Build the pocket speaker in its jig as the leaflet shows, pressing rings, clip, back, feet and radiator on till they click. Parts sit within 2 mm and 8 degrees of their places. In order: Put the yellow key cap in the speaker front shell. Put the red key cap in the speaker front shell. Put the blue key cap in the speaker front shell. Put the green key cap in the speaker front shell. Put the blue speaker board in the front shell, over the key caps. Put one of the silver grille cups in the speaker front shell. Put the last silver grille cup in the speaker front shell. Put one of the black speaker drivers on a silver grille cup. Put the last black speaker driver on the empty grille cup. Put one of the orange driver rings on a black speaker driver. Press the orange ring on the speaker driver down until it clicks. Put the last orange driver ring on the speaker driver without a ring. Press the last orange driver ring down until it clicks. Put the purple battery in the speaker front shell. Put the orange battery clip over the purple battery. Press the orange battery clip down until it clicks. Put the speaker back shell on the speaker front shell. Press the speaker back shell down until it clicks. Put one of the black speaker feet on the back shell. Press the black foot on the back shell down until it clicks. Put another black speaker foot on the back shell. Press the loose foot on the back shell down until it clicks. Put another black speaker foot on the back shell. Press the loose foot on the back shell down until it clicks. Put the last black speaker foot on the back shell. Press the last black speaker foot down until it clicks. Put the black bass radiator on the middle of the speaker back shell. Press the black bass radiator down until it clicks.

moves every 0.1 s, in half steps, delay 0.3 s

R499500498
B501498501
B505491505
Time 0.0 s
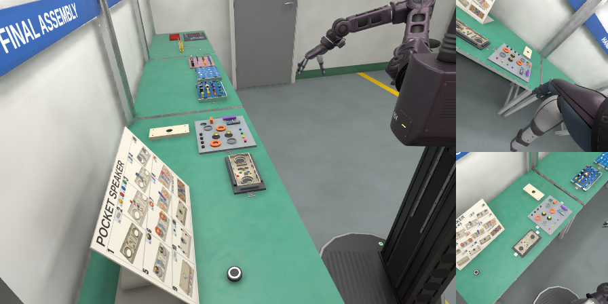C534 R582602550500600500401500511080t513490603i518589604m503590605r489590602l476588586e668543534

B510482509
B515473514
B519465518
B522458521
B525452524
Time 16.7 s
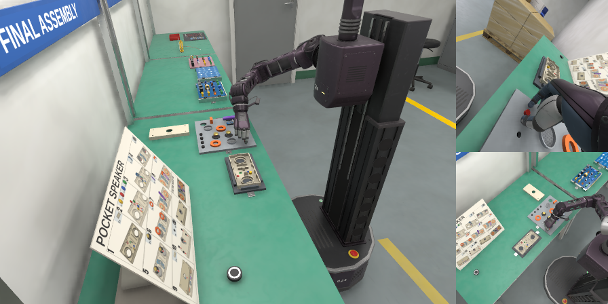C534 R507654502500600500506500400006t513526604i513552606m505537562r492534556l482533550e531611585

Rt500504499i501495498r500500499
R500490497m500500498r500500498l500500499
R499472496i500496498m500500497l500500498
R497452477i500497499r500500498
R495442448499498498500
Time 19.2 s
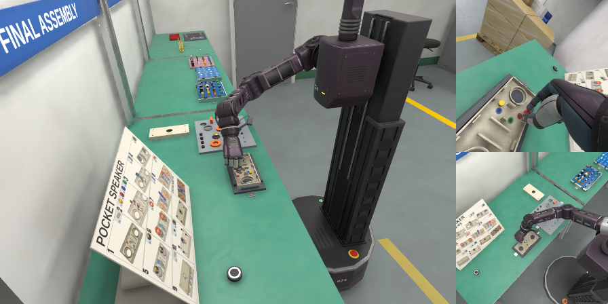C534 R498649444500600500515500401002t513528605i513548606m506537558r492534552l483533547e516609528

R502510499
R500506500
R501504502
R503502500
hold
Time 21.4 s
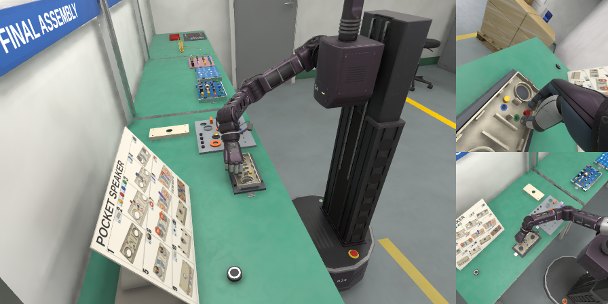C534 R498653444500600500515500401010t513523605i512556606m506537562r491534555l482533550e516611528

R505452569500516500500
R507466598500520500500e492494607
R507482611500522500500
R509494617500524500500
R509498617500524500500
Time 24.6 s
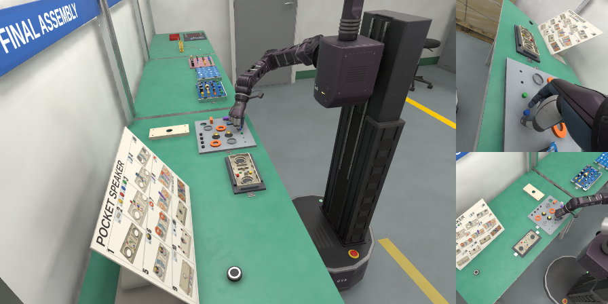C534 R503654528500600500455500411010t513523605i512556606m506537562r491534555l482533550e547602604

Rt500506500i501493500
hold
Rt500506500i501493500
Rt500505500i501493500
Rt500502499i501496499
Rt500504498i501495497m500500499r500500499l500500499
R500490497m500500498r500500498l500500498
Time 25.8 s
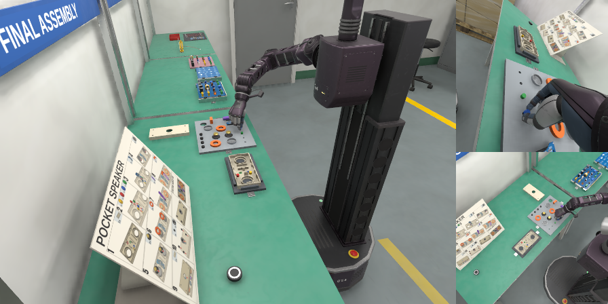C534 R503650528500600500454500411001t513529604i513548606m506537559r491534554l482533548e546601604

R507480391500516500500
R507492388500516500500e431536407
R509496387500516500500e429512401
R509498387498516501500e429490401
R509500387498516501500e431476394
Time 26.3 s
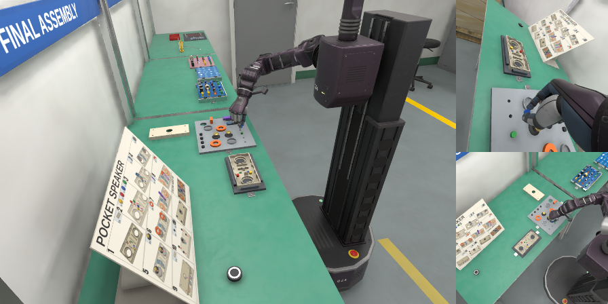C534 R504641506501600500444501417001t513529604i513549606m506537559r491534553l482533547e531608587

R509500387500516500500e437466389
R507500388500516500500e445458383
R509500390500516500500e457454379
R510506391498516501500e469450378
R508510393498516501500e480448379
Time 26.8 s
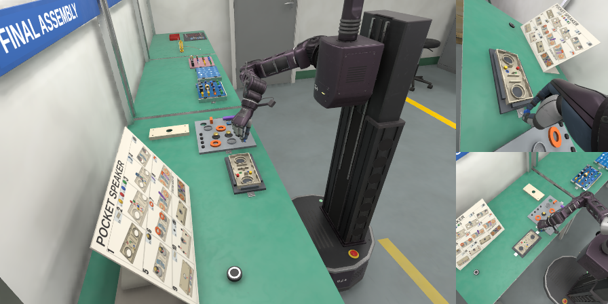C534 R506641478501600500433501426001t513529604i513549606m506537559r491534553l482533547e514602560

R507520411498514501500e492458395
R507530437500512500500e500474424
R504528466i500497499m500500499r500500499e503488455
R503516488
Rt499501501i500498501m500500504r500500503l501500503
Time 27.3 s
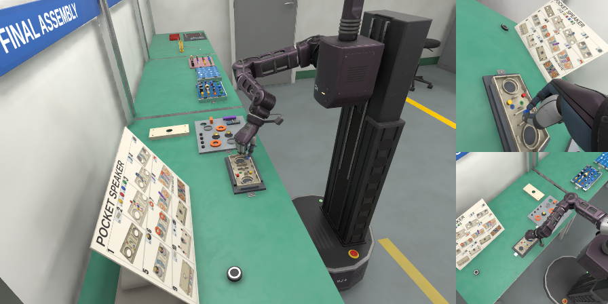C534 R507644452500600500423500436000t513531604i514546605m506537559r491534553l482533547e509591532

Rt500501501
R502498499t500502501i500497500
R502500499t500504500
Rt500502500i500496499
Rt500504498i501494498m500500498r500500499l500500499
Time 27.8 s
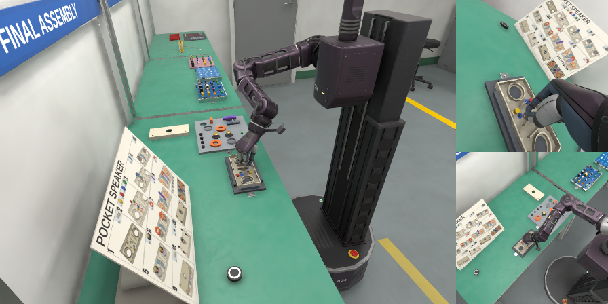C534 R507648450501600500422500437000t513533604i514544606m506537562r491534555l482533550e509591530

Rm500500497r500500498l500500498
Rr500500497l500500498
Rt501504499i501496499m500500498l500500498
hold
Rr500500499
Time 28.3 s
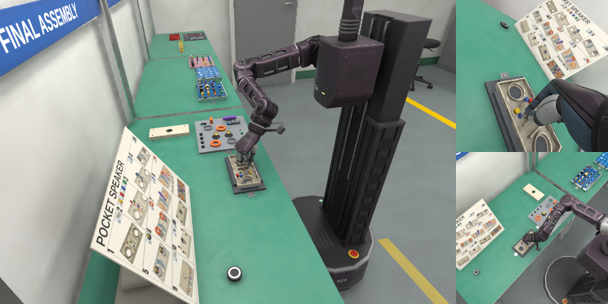C534 R507648450501600500422500437000t512533604i514542605m506537560r491534554l482533549e509591530

Rm500500499
hold
R499494496502490503500t500503499i500499499m499500500
R495490491503478508500t500497500i499506501m500500502r500500502l500500501
R492488486504468512500t500492500i498512501m500500504
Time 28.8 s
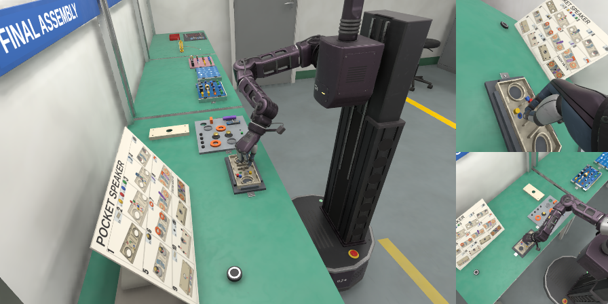C534 R507648450501600500422500437000t513533605i515542605m506537558r491534552l482533547e509591530

R488492484504466512500t500492500i498515501l500500501
R487496483505464514500i499509499r500500502l500500501
R487500483505464514500l500500501
R487502483504464512500e498478491
R485502481504466512500l501500501e500482493
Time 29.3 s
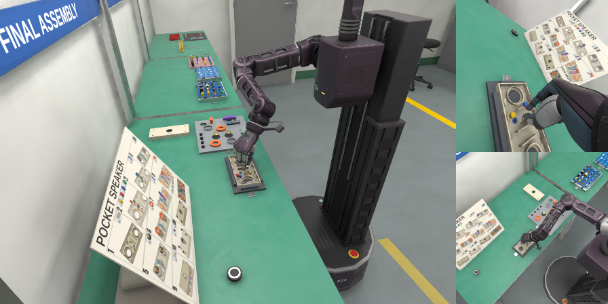C534 R505646447493600502438497422007t512525605i513553606m505537562r492534554l482533548e509587530

R488508484504468512500e501492492
R493514488505470509500e501494494
R498514494503480508500
R500506497501490504500
R502500499
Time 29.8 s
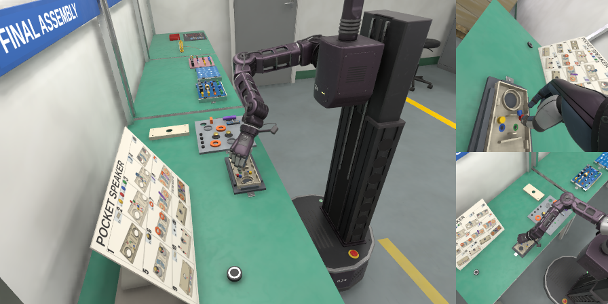C534 R501647443481598503464496407009t512524605i513554605m505537562r492534555l482533550e509584528

hold
hold
R502508499503502498500
R502516499506504498500
R503518500506502498500
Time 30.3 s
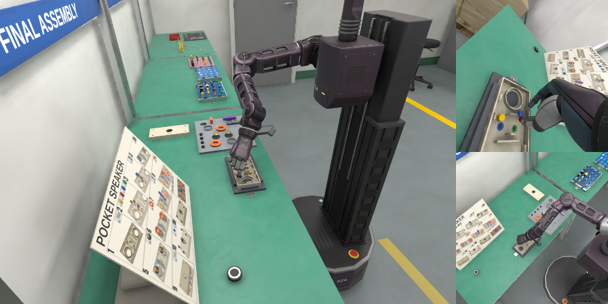C534 R500648442479598502471496404009t512524605i513554605m505537562r492534555l482533550e509584527

R502516499
R502512499
R502510499
R503506500500502500500
R503504500
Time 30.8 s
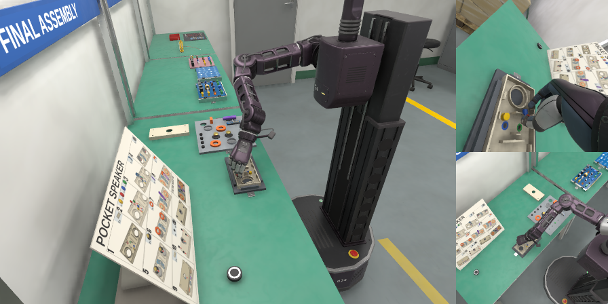C534 R500652442480598505470499405009t512524605i513554605m505537562r492534555l482533550e509586525

hold
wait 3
Rt500506500i500496500
hold
Rt500506500i500496500
Rt500505500i500495500
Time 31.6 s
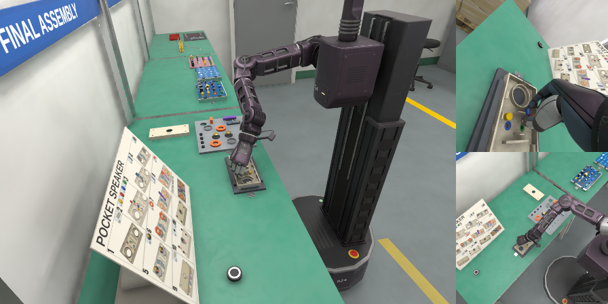C534 R500653443480598506469499405009t512524605i513554605m505537562r492534555l482533550e510587525

Rt500505500
Rt500503499i500498499
Rt501504498i501497498m500500499r500500498l500500499
R500492500m500500497l500500498
R502482499t501505499i501495499r500500498
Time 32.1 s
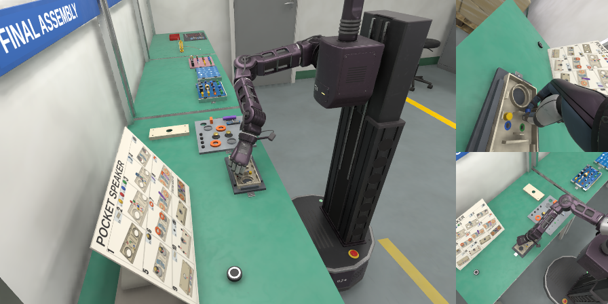C534 R500653443480598506469499405001t512530605i513550606m505537562r492534555l482533550e510587525

R502474499t500505499r500500498
R502472499
R502478499
hold
hold
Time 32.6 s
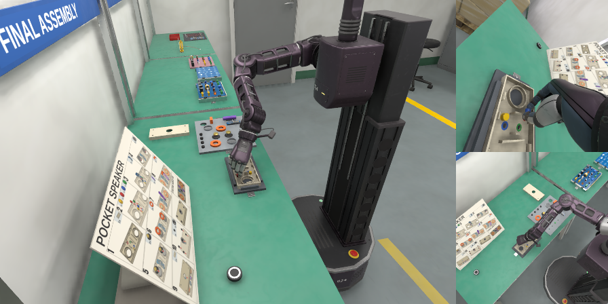C534 R500650443480598506469499405000t513531605i514550606m505537559r492534553l482533548e509584526

hold
R498490507500492500500
R493482513500484500500
R482480529500474500500
R475484542502466499500
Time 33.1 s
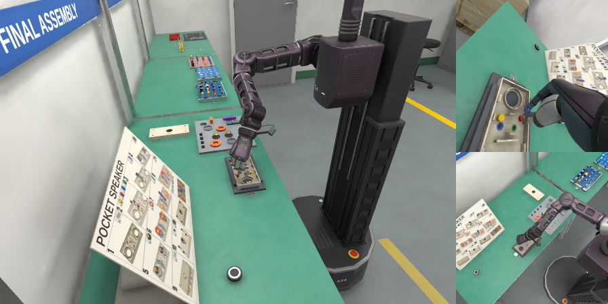C534 R500648443480598505470499405000t513531605i514550606m505537559r492534552l482533548e509583527

R468486550500462500500
R466492554500460500500
R466494554500460500500
R465496552500460500500
R466500551500460500500
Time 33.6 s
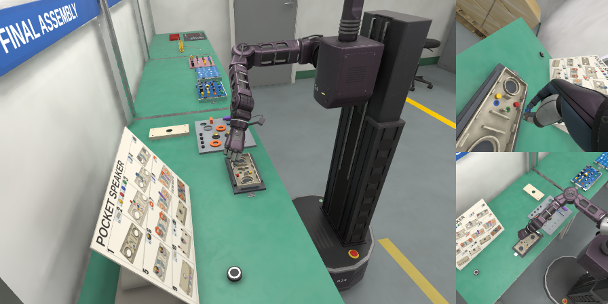C534 R494644452480598500496499400000t513531605i514550606m505537559r492534552l482533548e507575538

R466504551500460500500
R466508551500458500500
R468512550500458500500
R471522548501460502500
R475530542501460502500
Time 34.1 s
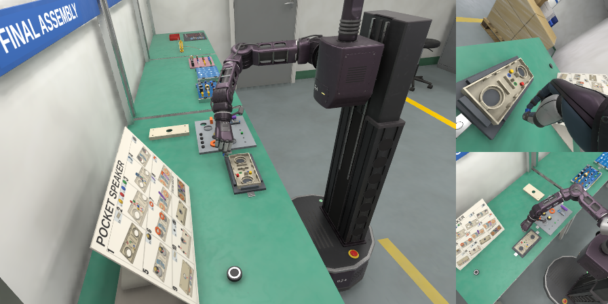C534 R485644465481598493529499404000t513531605i514550606m505537559r492534552l482533548e508584549

R479540531501462502500e503530478
R486546521501464502500
R493540510501474502500
R500528503500484500500
R502514499
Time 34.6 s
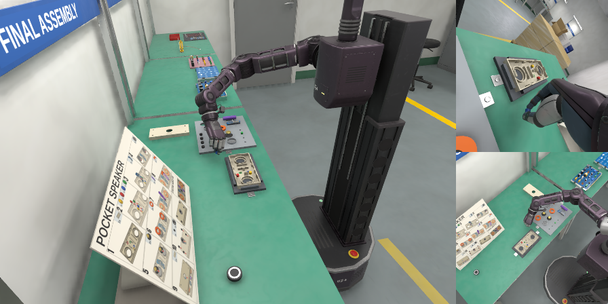C534 R478651476484598487560499420000t513531605i514550606m505537559r492534552l482533548e509593547

R502504499501498502500
hold
hold
R502500499
Rt500502499i500497499
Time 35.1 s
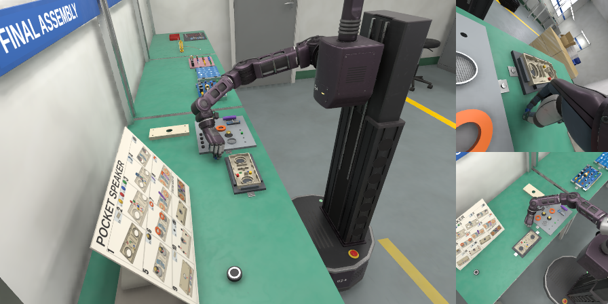C534 R477656477486598486568499427000t513531605i514550606m505537559r492534552l482533548e510596544

Rt500501500i500499500
R502500499t500498500i500502500
Rt500496500i500504500
Rt500492500i499508500m500500501r500500501l500500501
Ri499507500m500500502r500500502
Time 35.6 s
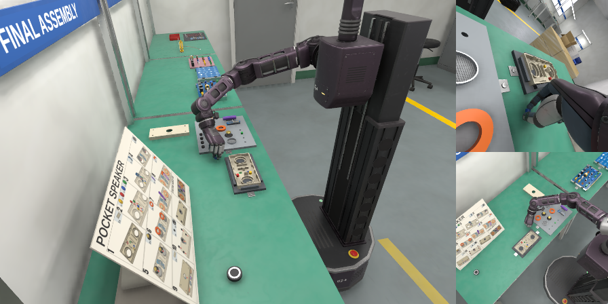C534 R477656477485598486568499427001t512530605i513550606m505537559r492534552l482533548e510596544

Rt500496500i499505500l500500501
Ri500501500r500500502l500500501
Ri500499500m500500501
hold
Rl501500501
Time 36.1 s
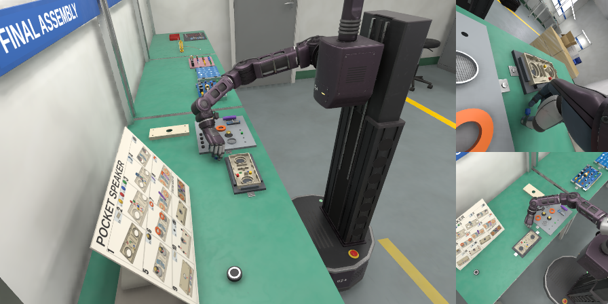C534 R477657477485598486568499427012t512523605i513557606m506537562r492534555l482533549e510596544

Ri500499500
R502494499498502501500
R502484499500506503500
R503480498499514506500
R503484498496526508500
R503490498496534511500
R503494498496536511500
R505494496494536512500e500470536
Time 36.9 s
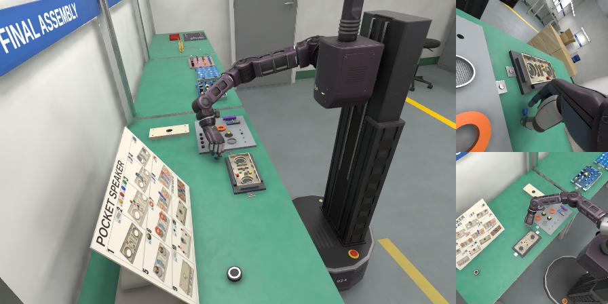C534 R477654477482597486563501422012t512522605i513556606m506537562r492534555l482533550e510594549

R505494496494536512500
R505494496494538512500
R505494496497538512500
R505494496496536511500
R506494495496536511500
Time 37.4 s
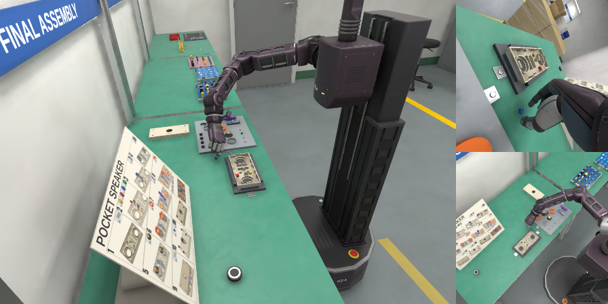C534 R477653477468594490535502406012t512522605i513556606m506537562r492534555l482533550e509587557

R506494495495528509500
R502496496496516505500
R499498498
hold
hold
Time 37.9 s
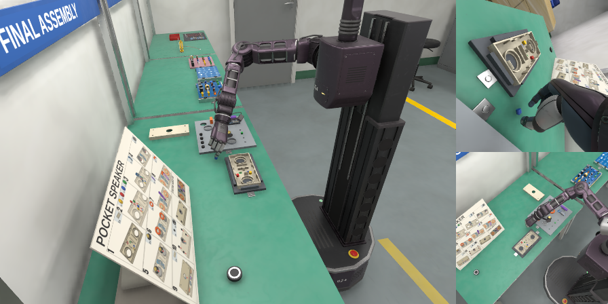C534 R478651476458591497508500400012t512522605i513556606m506537562r492534555l482533550e509582558

R506502498503510510500
R508504497503520520500
R506504495504526528500
R504502495504526528500
R505502494505526529500
